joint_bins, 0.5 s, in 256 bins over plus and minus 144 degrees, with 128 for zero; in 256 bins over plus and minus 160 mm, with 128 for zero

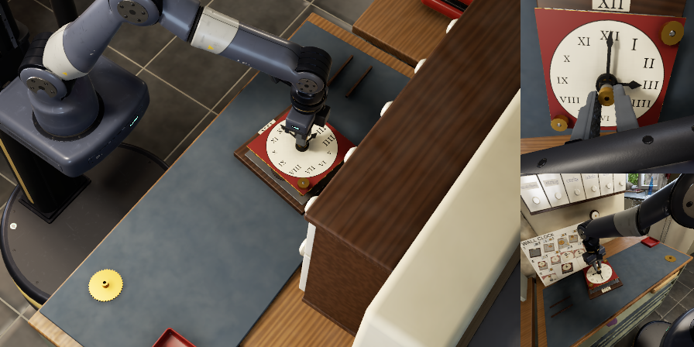R joints -23 44 63 0 73 -168, 565 211 112, 1 0 -100, -19 98 0, 18. Torso joints 504. Base. Camera 991 -561 1478, -28 41 -87, 81 59 1

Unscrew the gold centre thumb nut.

128 128 128 128 128 135 76 128 128 128 128
